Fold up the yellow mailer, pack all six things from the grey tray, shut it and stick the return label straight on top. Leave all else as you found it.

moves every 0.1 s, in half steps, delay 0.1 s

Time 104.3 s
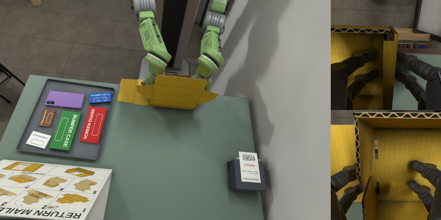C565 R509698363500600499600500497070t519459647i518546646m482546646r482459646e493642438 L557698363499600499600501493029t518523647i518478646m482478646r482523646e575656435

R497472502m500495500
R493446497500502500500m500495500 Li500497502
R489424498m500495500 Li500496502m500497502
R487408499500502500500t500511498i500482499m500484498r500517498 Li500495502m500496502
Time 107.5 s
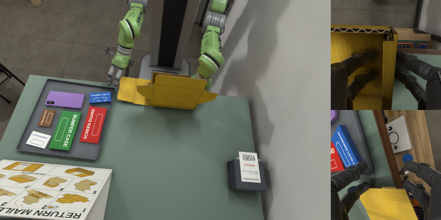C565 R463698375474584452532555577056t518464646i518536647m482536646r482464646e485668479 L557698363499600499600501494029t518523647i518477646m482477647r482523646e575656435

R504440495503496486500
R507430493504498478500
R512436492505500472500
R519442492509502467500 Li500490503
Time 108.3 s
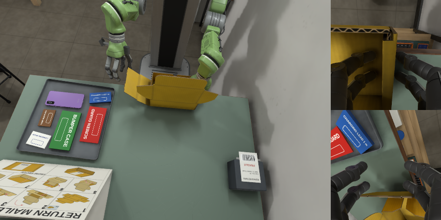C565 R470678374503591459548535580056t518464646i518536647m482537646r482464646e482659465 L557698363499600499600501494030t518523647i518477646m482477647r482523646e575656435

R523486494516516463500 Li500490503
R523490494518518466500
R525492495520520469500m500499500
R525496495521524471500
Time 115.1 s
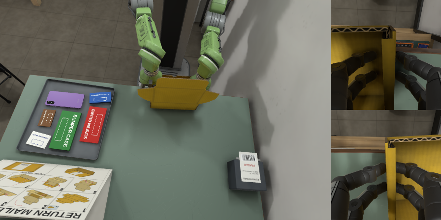C565 R503694364500600501600500497004t518495638i518515642m482516642r482497644e491639439 L557698363499600500600501494029t518523647i518478646m482478646r482523646e575656435

R504504499499498498500 Li500494503
R504504499499498496500
R506504501499498496500i500480491 Lm500494502
R504502499499498496500
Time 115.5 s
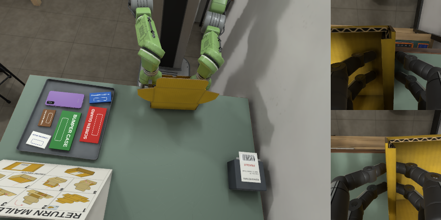C565 R503694364502600500600498497004t518495638i518515642m482516642r482497644e491640439 L557698363499600499600501495029t518523647i518478647m482477647r482523646e575656435

R504502499499498496500
R506500501499498496500 Li500494503
R506500501499498496500 Li500493503
R504498499499496496500
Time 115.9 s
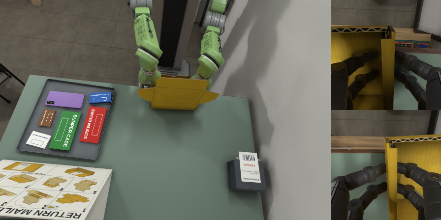C565 R503694364505600500600495496004t518496638i518515642m482516642r482497644e490640440 L557698363499600500600501495029t518523647i518478647m482477647r482523646e575656435

R504498499500496493500
R506496501
R506496501498498494500r500537469
R504496499i500479490
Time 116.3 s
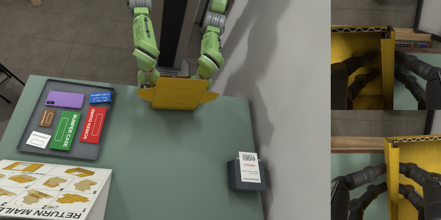C565 R503694364508600500600492497004t518496638i518516642m482516642r482497644e489640440 L557698363499600500600501494029t518523647i518478647m482477647r482523646e575656435

R504496499499498496500 Li500492503m500493502
Rt500507496
hold
hold
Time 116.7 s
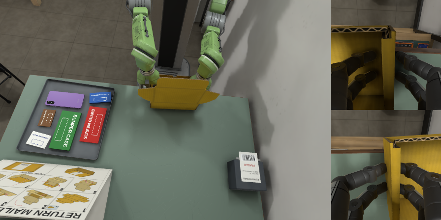C565 R503693364510599500599490496004t518496638i518516642m482517643r482497643e489640440 L557698363499600500600501494029t518523647i518477647m482477647r482523646e575656435

L502498506t500505499i500487502m500488501r500505500
L502476506t500505500i500485502m500487502
R504498502m500478490r500536470e501512497 L502444503t500504500i500487501m500489501
Rm500475488r500533472e501514497 L499420503i500501499m500502499e498472494
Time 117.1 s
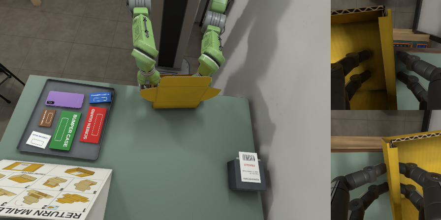C565 R504694364511599500599489497004t518496638i518515642m482519643r482500643e489641440 L557693363500600500600500494047t518527647i518464649m482465648r482527646e575653435

L499414503i500507498m500506498
R497498502 L496422498
R484498487499500503500 L483450478i500504499m500503499
R468500471501502504500 L468480456m500502500
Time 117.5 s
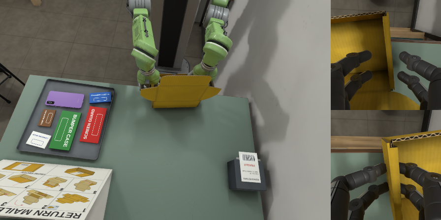C565 R503693364511599500599489498003t518496638i518515642m482519643r482500643e489641440 L557678362500600500600500494041t518528647i518471647m482471646r482528646e574645433

R454502457501502504500 L459496440500502500500i500501500
R446502449499502506500r500533473 L457498440
R445502451498502508500i500480491 L456496443
R444500453498504508500t500508495 L457494444
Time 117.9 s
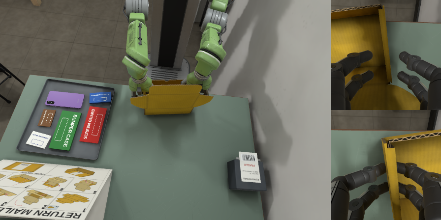C565 R493694354507600501600493496004t518495638i518515642m482519643r482500643e487639432 L548677350500600501600500493040t518528647i518472647m482472647r482528646e569641421

R445500455498504508500 L457494444498502501500
R447500454497504507500 L460496445
R451500456497502507500 L465498449
R461502464499502506500 L469498458
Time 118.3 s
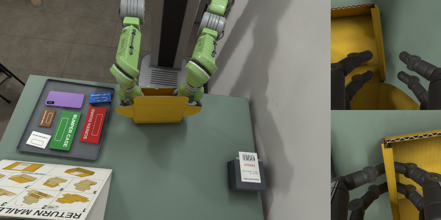C565 R482694343503600501600497494004t518495638i518515642m482519643r482500643e483636421 L540677337501600501600500493040t518528647i518472647m482472647r482528646e563636408

R478502481 L481496476
Rm500475489
R501500504
hold
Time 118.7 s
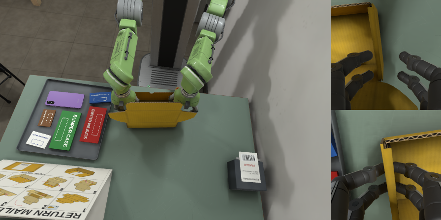C565 R477694339501600501600499493004t518495638i518515642m482519643r482500643e481633416 L536676333500600501600500493040t518528647i518472647m482472647r482528646e560633404

hold
hold
Rt500504497i500490496m500487495r500518488
Rt500499500i500499500m500499500r500501500
Ri500501500m500501500r500499500
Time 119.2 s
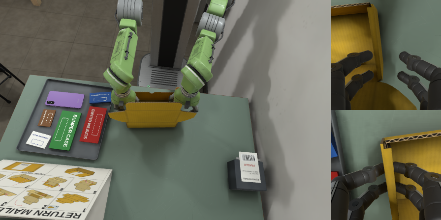C565 R477694339501600500600499493005t518494638i518516642m482519643r482499643e481633416 L536676333500600500600500493040t518528647i518472647m482472647r482528646e561633404

Rt500499500i500501500m500501500
Rt500499500i500502500m500501500r500499499
Rt500498500i500502500m500502500r500498499 L499498503
Rt500487504i500510502m500510502r500485501
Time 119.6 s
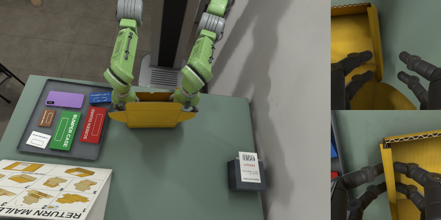C565 R477694339501600500600499493009t518493639i518518642m482521643r482497643e481633417 L536677333500600500600500493040t518528647i518472647m482472647r482528646e561633404

Rt500484506i500511503m500513503r500477503
Rt500486506i500509503m500509503r500479503
Rt500492504i500504502m500502502
Rt500495502i500500501m500498501
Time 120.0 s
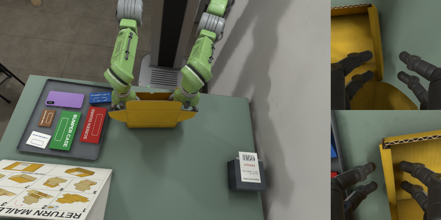C565 R478694339501600500600499493036t518476645i518528646m482533646r482476646e481633417 L536676333500600500600500493040t518528647i518472647m482472647r482528646e560633404

Rm500496500
R503496501m500496500
R506492501
R508486502
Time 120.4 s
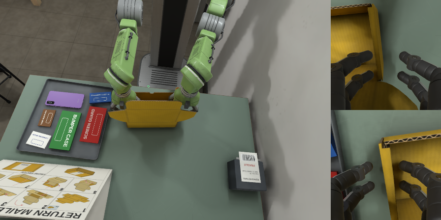C565 R478694339501600500600499493039t518473646i518528646m482528647r482473646e482633416 L536677333500600500600500493040t518528647i518472647m482472647r482528646e560633404

R510484500
R507478500
R504468499
R500452500
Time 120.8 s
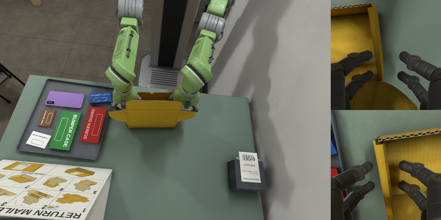C565 R479690339501600500600499493039t518473646i518528646m482528647r482473646e482632416 L536677333500600500600500493040t518528647i518472647m482472647r482528646e560633404

R500436500
R489438498 L504502502
R469460494 L507508503
R464488493 L508512502
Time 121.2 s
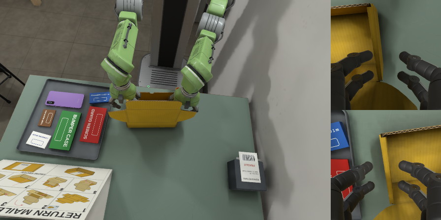C565 R478678338501600500600499493039t518473646i518528646m482528647r482473646e482626415 L537677333500600500600500493040t518528647i518472647m482472647r482528646e561633404

R473510496 L508514502
R487518499 L508512502
R497516502 L505510504
R501514504 L502510503
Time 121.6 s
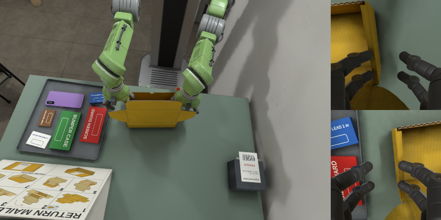C565 R473680336501600500600499493039t518473646i518527646m482528646r482473646e479625413 L538680332500600500600500493040t518528647i518472647m482472647r482528646e561635404

R501520504i500501501 L502516503
R501524504501500502500 L501520502
R501530504i500502502m500501501 L501524502
R501532504m500502501 L504526502
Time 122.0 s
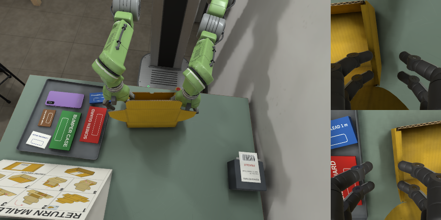C565 R473680336502600499600498493038t518473646i518526645m482527646r482473646e479625413 L538681333499600500600501493040t518528647i518472645m482472647r482528646e562635404

Li500500502
Ri500504503 Li500500503
Rm500503502
Rm500504502
R499520503503496505500t500494500i500512503m500510502r500494500 L505512507499498496500i500499504
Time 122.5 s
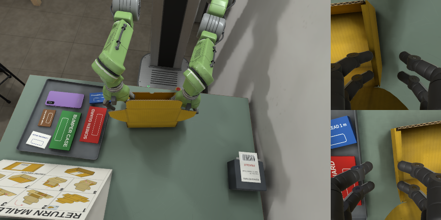C565 R473680336502600499600498493037t518473646i518526645m482526645r482473646e479625413 L538681333498600500600502493039t518528647i518473645m482472647r482528646e562635403

R502502499503490505500t500488500i500520503m500518501r500488500 L505496518499490496500
R501486497501482504500t500488500i500523502m500521501r500488500 L505482533499486496500
R500472500499476503500i500522501m500520500 L507470542499486498500
R492462510499472503500i500503499m500504500 L510466561499492498500i500500499
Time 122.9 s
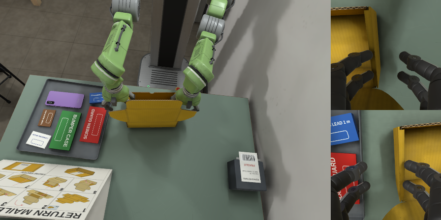C565 R472680335501600501600499500064t518462646i518542648m482541647r482463646e479624412 L538680335499600500600501499041t518528647i518471649m482472647r482528646e562638406

R484468518498468501500i500494499m500496500 L517478585496500498500i500501498
R479480522498464501500i500492499m500493500 L519490603496504498500
R476484521500464500500 L522496611497506499500
R476488519500466500500 L522496611499506498500
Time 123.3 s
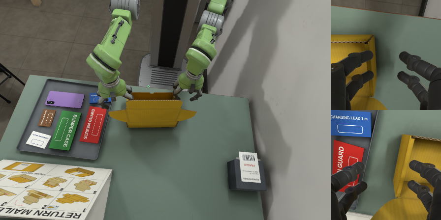C565 R469674338500600500597500524068t518459646i518543647m482543647r482460646e478623414 L541675351500600497600500501039t518528647i518472647m482472647r482528646e565642421

R477488516501466502500 L522498611499506498500
R478488517501464502500 L521498602499506498500
R478484517500464500500 L518498587499506498500
R476486519500466500500 L512498560
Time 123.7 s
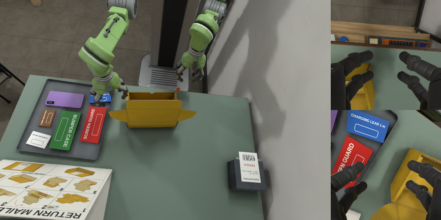C565 R464671341500600500588500548066t518459646i518541646m482541647r482460646e475624416 L545674374500600493600500497039t518528647i518472647m482472647r482528646e572644443

R476488519500468500500 L507500529502502499500
R485490513500476500500 L503500508
hold
R499498503
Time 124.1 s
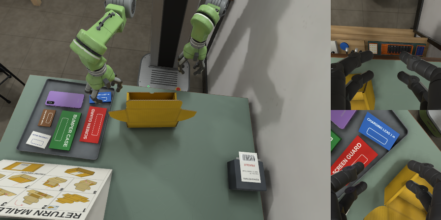C565 R459668344500600500574500567066t518459646i518541646m482541647r482460646e473625418 L547674381500600493600500495039t518528647i518472647m482472647r482528646e575644450

hold
hold
hold
hold
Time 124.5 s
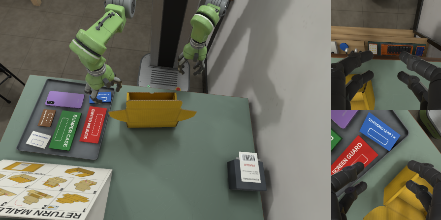C565 R459668344500600500574500567066t518459646i518541646m482541647r482460646e473625418 L547674381500600493600500495039t518528647i518472647m482472647r482528646e575644450

R501498504 L501498504
hold
hold
R502498503 L501500502
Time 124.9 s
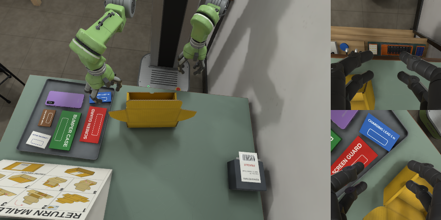C565 R459668345500600500574500567066t518459646i518541646m482541647r482460646e473625418 L547674382500600493600500495039t518528647i518472647m482472647r482528646e575644450

hold
hold
R501498502 B503495500
B507486500
B512476500
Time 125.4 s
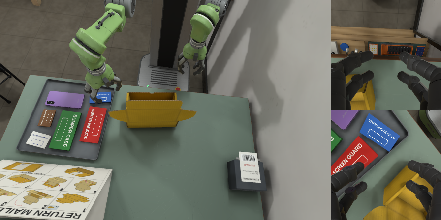C565 R458667344500600500574500567066t518459646i518541646m482541647r482460646e471624417 L545674381499600493600500495039t518528647i518472647m482472647r482528646e572644449

B517466500
B522457500
B526451501
B529446501
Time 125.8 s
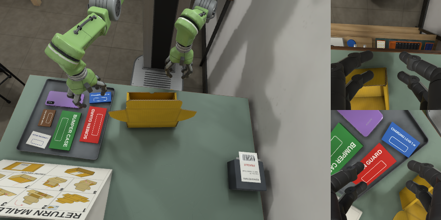C565 R442668337500600500574500567066t518459646i518541646m482541647r482460646e459625412 L530674374500600493600500495039t518528647i518472647m482472647r482528646e560644444

B530442500
B531440500
B531441500
B530443500
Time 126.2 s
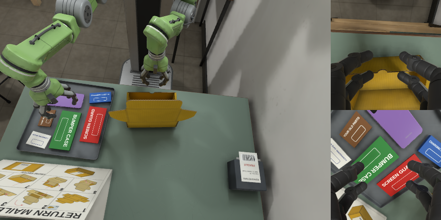C565 R417668326500600500574500567066t518459646i518541646m482541647r482460646e434625401 L504674363500600493600500495039t518528647i518472647m482472647r482528646e535644433

B528446500
B525451501
B522458501
B518466500
